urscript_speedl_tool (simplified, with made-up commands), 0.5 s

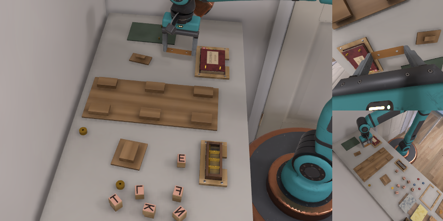R 63 832 1045, -1 100 0, -98 -1 19, 81. Camera 906, 2 73 68, 100 -2 0

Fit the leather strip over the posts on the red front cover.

speedl(in_tool([0.014, -0.171, 0.047, 0.00, -0.01, -0.14]), a=5)
rq_move(89)
